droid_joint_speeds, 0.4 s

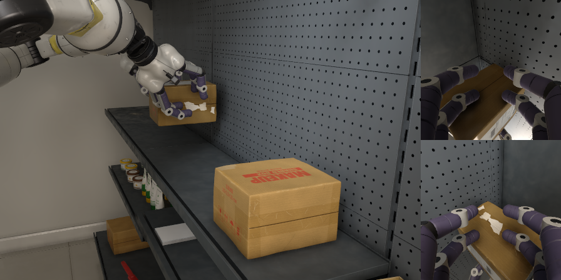R joints 116 5 -102 87 -102 43 73, 805 267 211, 55 54 -64, -68 -15 -72, 49, tips 29 -38 234, 29 37 234, -29 37 234, -29 -38 235. L joints 135 79 -117 119 -97 58 49, 746 525 213, 72 -18 -67, 69 16 71, 50, tips 29 38 235, 29 -38 235, -29 -38 235, -29 38 235. Torso joints 544. Camera 741 -1041 425, 10 96 -26, 99 -10 0

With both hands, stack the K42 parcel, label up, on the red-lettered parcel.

[0.02, 0.40, 0.05, 0.15, 0.25, 0.00, -0.41, 0.76, 0.000, 0.000, 0.000, 0.000, 0.000, 0.000, 0.000, 0.000, 0.000, 0.000, 0.000, 0.000, 0.02, -0.46, 0.00, 0.03, -0.12, -0.02, 0.57, 0.75, 0.000, 0.000, 0.000, 0.000, 0.000, 0.000, 0.000, 0.000, 0.000, 0.000, 0.000, 0.000, 0.000]
